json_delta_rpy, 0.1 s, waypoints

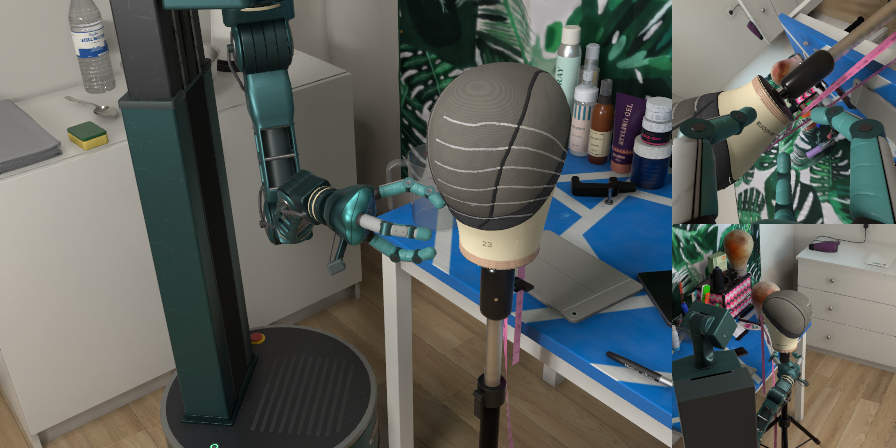R 415 -384 212, 98 -19 -9, 14 91 -39, 72, tips 0 -45 152, 38 22 152, -38 22 153. Camera 480 -1400 833, -17 84 -51, 98 16 -6

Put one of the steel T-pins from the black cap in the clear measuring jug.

{"arm": {"position": {"x": -11.1, "y": 19.2, "z": 42.1}, "rotation": {"roll": -9.3, "pitch": -2.0, "yaw": -11.4}, "index": {"index_x": -0.1, "index_y": -0.2, "index_z": 0.0}, "middle": {"middle_x": -0.4, "middle_y": -0.1, "middle_z": 0.0}}}
